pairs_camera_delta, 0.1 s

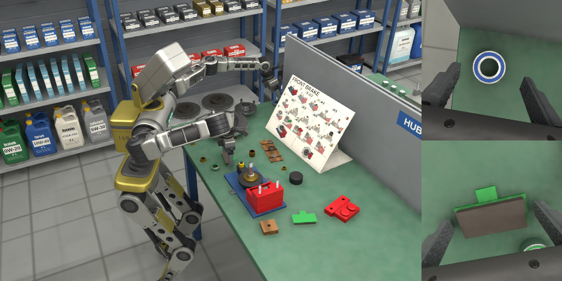R 79 75 1840, 5 81 58, 21 56 -80, 104. L 358 -257 2189, 40 68 62, 31 54 -78, 78. Base. Camera 1149, -5 -81 -58

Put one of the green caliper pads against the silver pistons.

R: position x=+0 y=+0 z=+0 grip=-40 | L: position x=+0 y=+0 z=+0
